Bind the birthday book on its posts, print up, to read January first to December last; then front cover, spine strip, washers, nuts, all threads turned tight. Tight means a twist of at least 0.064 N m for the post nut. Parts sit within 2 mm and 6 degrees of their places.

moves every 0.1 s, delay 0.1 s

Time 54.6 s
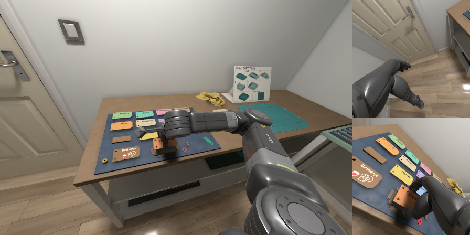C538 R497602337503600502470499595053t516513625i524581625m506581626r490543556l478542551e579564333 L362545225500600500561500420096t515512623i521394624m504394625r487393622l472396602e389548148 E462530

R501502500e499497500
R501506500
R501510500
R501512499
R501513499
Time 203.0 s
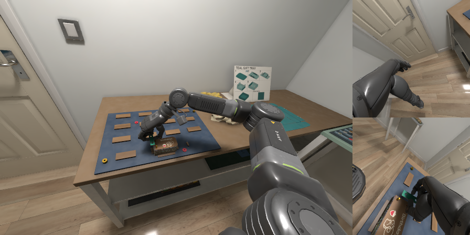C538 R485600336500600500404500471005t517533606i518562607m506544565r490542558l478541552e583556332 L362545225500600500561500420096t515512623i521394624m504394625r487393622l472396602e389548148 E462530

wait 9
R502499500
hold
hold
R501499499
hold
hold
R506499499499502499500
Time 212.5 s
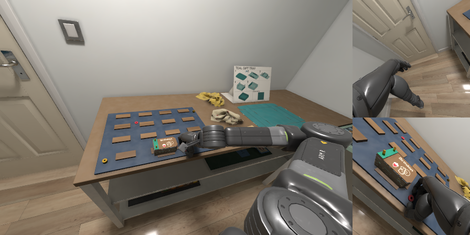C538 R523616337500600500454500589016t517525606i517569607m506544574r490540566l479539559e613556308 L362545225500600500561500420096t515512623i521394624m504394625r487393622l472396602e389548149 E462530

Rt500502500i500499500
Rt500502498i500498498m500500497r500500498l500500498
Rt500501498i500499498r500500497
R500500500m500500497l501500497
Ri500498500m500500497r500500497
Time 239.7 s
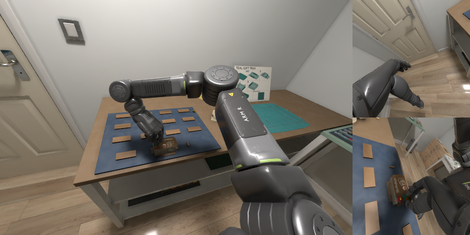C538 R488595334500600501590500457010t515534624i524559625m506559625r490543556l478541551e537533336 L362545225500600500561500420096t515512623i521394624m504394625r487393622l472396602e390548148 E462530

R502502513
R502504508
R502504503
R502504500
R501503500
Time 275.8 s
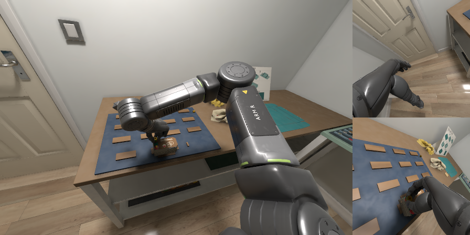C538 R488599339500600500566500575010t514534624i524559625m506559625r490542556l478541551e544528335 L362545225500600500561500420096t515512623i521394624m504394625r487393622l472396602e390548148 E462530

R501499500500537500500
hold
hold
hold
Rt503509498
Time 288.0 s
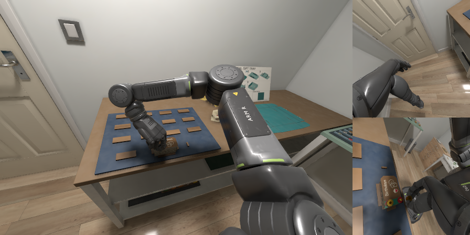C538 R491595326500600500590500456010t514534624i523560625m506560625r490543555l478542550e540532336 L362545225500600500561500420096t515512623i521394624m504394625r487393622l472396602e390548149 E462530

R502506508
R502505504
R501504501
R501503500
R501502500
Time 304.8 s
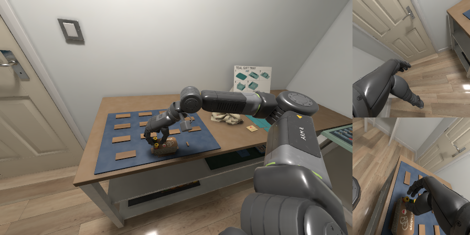C538 R491594330500600500400500491020t515529624i523564625m506564625r490540566l479539560e592543326 L362545225500600500561500420096t515512623i521394624m504394625r487393622l472396602e389548149 E462530

R500499500500443500500
R499499500500438501500
R499499500500435501500
R500499500500434500500
R500499499500433500500e440494514
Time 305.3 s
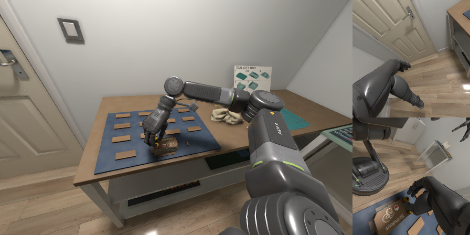C538 R491594330500600500448500415020t515529624i523564625m506564625r490540566l479539560e575547335 L362545225500600500561500420096t515512623i521394624m504394625r487393622l472396602e389548149 E462530

R500499499500434500500e442490509
R500499499501434500500
R501501499502435500500e452481500
R501504500502439500500e459465494
R501506500501448499500e468460491
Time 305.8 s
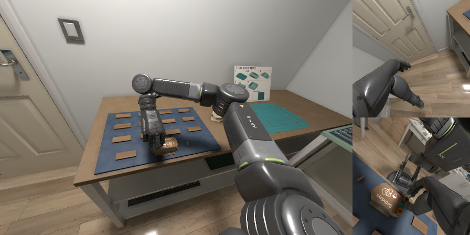C538 R491594329499600499551500414020t515529624i523564625m506564625r490540566l479539560e550544339 L362545225500600500561500420096t515512623i521394624m504394625r487393622l472396602e390548148 E462530

R502510500501462499500e478476493
R502511500500477500500e488492497
R501505501500489501500
hold
hold
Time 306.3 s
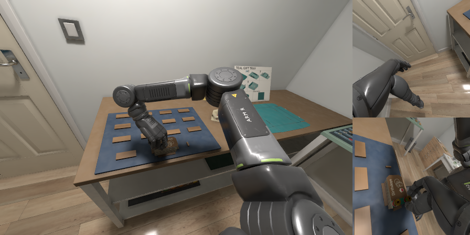C538 R491598330500600500590500456020t515529624i523564625m506564625r490540566l479539560e541534336 L362545225500600500561500420096t515512623i521394624m504394625r487393622l472396602e390548149 E462530

hold
Rt500503500i500498500m500498500
Rt500505500i500496500m500495500
hold
Rt500504500i500496500m500495500
Rt500499500i501500500m500495500
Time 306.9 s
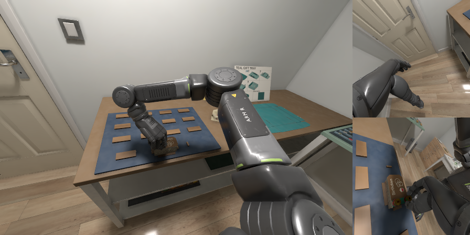C538 R491598329500600500590500457014t515532624i523562625m506561625r490540566l479539560e541534336 L362545225500600500561500420096t515512623i521394624m504394625r487393622l472396602e390548149 E462530

Rt501503499i500499499m500499499
Rt501508497i499497499m500498498r500501498l500500498
Rr500500497
R502500500500504500500t500506499i500498500l500500497
R502499500500524500500t500506499i500497499m500497499r500500497
R502499500500546500500r500500497l501500498e519503502
R502499501500560500500t501508498i499497499m499496499r500500497l501501498
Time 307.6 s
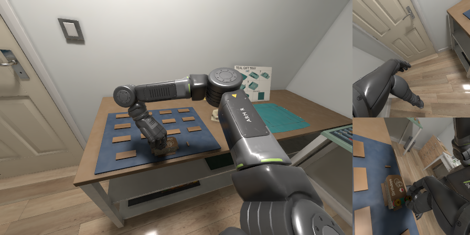C538 R491598330500600500585500448011t515533624i524560625m507560625r490540563l479539557e542534337 L362545225500600500561500420096t515512623i521394624m504394625r487393622l472396602e390548149 E462530

R502499501500563500500t502509497i499497499r500500497l501501498e539504501
R502500500500564500500t503510497i499496499m499495498r500500497l500500498e546504499
R502499500500564500500m500495498l500500498
R502499500500564501500r500501498l500500498e557502492
R503500499500564501500l500501498
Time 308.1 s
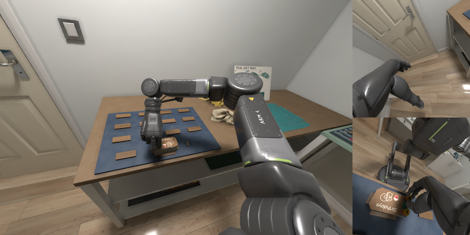C538 R491598330501600501500501400010t514534624i524560625m506559625r491540559l479540554e560536337 L362545225500600500561500420096t515512623i521394624m504394625r487393622l472396602e390548148 E462530

R503499499500564501500
R503500499500563501500i499495498r499501499
R502499499500558501500
R501499499500552501500r499501499l500501499
R501499499500547501500
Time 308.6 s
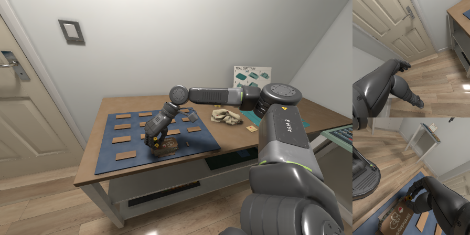C538 R491599330501600500414501449010t514535624i524560625m506559625r490541557l479541552e585539330 L362545225500600500561500420096t515512623i521394624m504394625r487393622l472396602e389548149 E462530

R501499499501544501500
R501499498501541500500t501509497r500502499e511500493
R501500499500540500500e505506498
R500500499500541500500e500512504
R500499500500543500500e491513509 Le499501500
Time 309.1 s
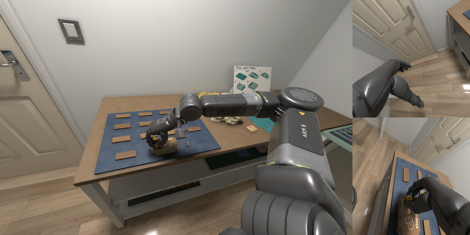C538 R492598330501600500402501519010t514535624i524560625m506559625r490543556l478542551e593539325 L362545225500600500561500420096t515512623i521394624m504394625r487393622l472396602e389548149 E462530

R500499500500546500500
R500500500500550500500
R500500499500554500500
R500500500500559500500
R499500500500562500500e430478518
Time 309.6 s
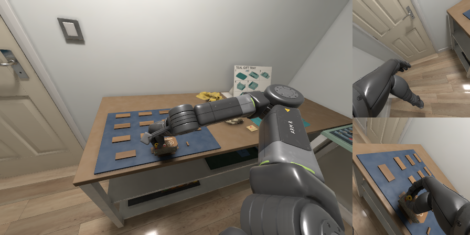C538 R492598329500600500443501582010t514535624i524560625m506559625r490543556l478542551e581539331 L362544225500600500561500420096t515512623i521394624m504394625r487393622l472396602e389548149 E462530

R499500500500564500500
R499499500500564499500e431473503
R500500500500565499500e436464493
R501499500500563499500t503509497e446464487
R501499500500552499500e463479490
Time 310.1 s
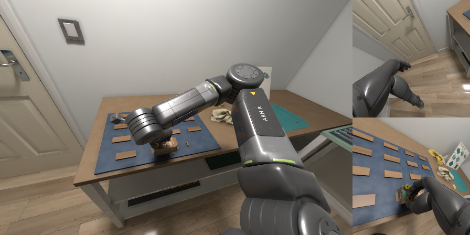C538 R491598329500600500541500591010t513534624i524560625m506559625r490543556l478542551e550528335 L362545225500600500561500420096t515512623i521394624m504394625r487393622l472396602e389548149 E462530

R501499500499538500500e476485491
R501499501499527500500
R501499500500523500500e487488493
R501500499500523500500e479470480
R501499500500520500500e479461474
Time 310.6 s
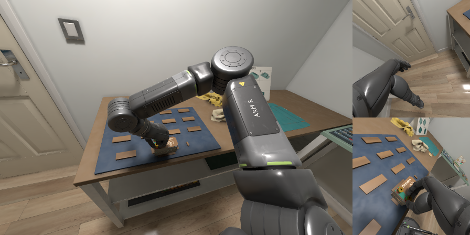C538 R491599329500600500589500546010t514534624i524560625m506558625r490543556l478542551e536517329 L362545225500600500561500420096t515512623i521394624m504394625r487393622l472396602e389548149 E462530

R501498501500512501500
hold
hold
hold
Rt503508498i499496499m500497499
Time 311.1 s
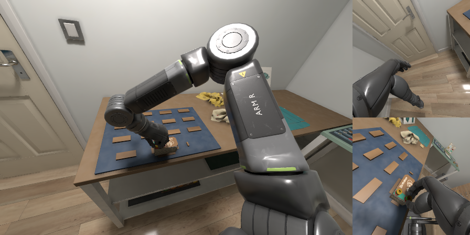C538 R491598330500600500595500533010t514534623i524560625m506558625r490543556l478542551e533511325 L362545225500600500561500420096t515512623i521394624m504394625r487393622l472396602e389548149 E462530

Rt501503500i500499500m500499500
Rt500499500i500501500m500501500
Rt500499500i500501500m500501500
R501500500t500498500i500502500m500502500
Ri500502500m500502500
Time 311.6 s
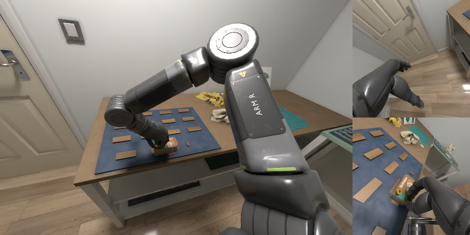C538 R491598330500600500594500533013t514532624i524561625m506560625r490543556l478542551e533511325 L362545225500600500561500420096t515512623i521394624m504394625r487393622l472396602e389548149 E462530

Rt500499500
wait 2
Rt501499500m500503500r500499502l500499501
R501498500500499500500t501498500i500501500r500498506l501498505
R502494500500491500500r500499504l500499504
R502490499500480500500r500498506l501498504e507490494
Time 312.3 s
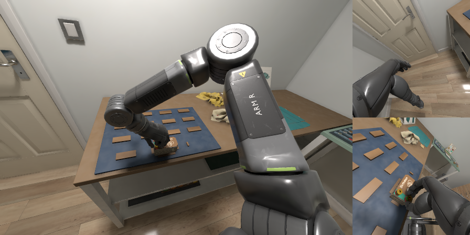C538 R491598330500600500594500534018t515530624i524564625m506564625r490542559l479540554e533511325 L362545225500600500561500420096t515512623i521394624m504394625r487393622l472396602e390548149 E462530

R502488499500463500500r500499505l501498503e516487494
R502490499500447500500i500501500l501499503e530496502
R502493499500437500500e546513514
R502497500500435500500r500500501l500500501e557523518
R502500501500434500500l500500501e566533517
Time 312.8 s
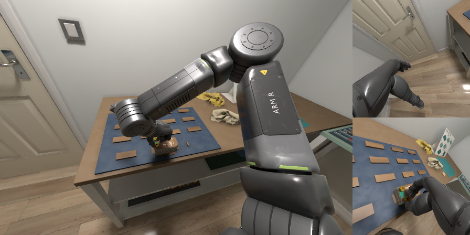C538 R491594329500600499536501593020t515529624i524565625m506564625r490541565l479539558e550512327 L362545225500600500561500420096t515512623i521394624m504394625r487393622l472396602e389548149 E462530

R502499501500434501500l500500501
R502499500500436501500r500500501
R502499500501438501500
R501499500501443501500e561533488
R501500501500447501500
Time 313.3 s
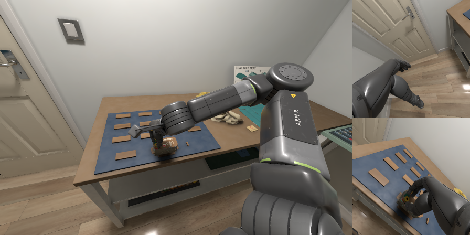C538 R491594329500600500446500584020t515529624i524565625m506564625r490541566l479539559e577525329 L362545225500600500561500420096t515512623i521394624m504394625r487393622l472396602e389548149 E462530

R500499501500451501500
R501499501500455500500
R501499501500456500500e515524498
R500499501500457500500e507525503
R501500501500456501500e498524507
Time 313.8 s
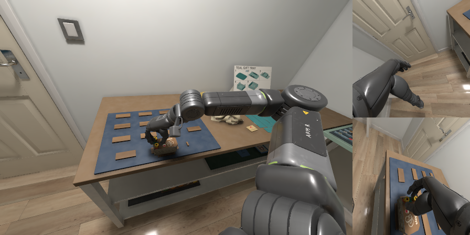C538 R491594329501600500402501521020t515529624i524565625m506564625r490541566l479539559e593537324 L362545225500600500561500420096t515512623i521394624m504394625r487393622l472396602e389548149 E462530

R501499501500455501500e491520511
R501499501500453500500e483519514 Le499501500
R500500500500448500500
R499499500500442500500
R499499500500437500500
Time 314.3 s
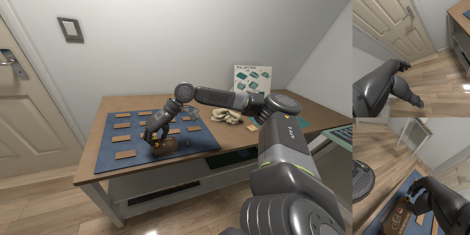C538 R492594329500600500415501447020t515529624i524565625m506564625r490541566l479539559e587546329 L362544225500600500561500420096t515512623i521394624m504394625r487393622l472396602e389548149 E462530

R500499500500434500500
R500499500500433500500e441498517
R500500500500434500500e441492512
R500500499500434500500
R500500499501434500500e449487503
